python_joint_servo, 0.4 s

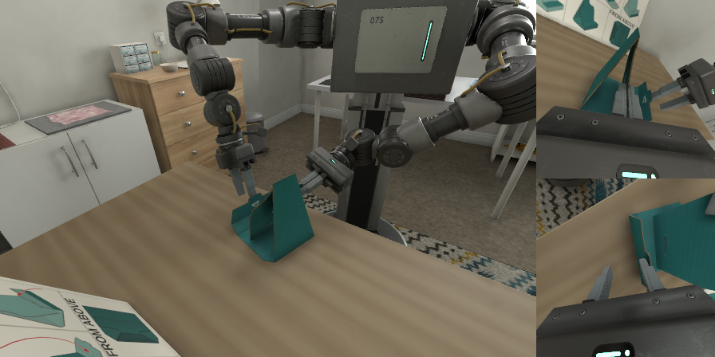R joints 101 57 -123 106 -46 2 -6, 523 -353 860, 21 27 -94, 57 75 34, 48. L joints 78 -8 -127 88 26 -56 -71, 551 -215 897, 73 -64 -25, -58 -76 29, 1. Torso joints 705. Camera 1060 -144 1253, -82 -23 -53, -24 97 -4
right.servo_j([1.765, 0.997, -2.142, 1.847, -0.803, 0.031, -0.098])
right.gripper.move(0.048)
left.servo_j([1.361, -0.143, -2.220, 1.538, 0.455, -0.977, -1.234])
left.gripper.move(0.001)
torso.move(0.705)

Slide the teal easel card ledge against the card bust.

right.servo_j([1.728, 0.903, -2.112, 1.791, -0.789, 0.030, -0.066])
left.servo_j([1.355, -0.142, -2.213, 1.532, 0.436, -0.972, -1.228])
left.gripper.move(0.000)
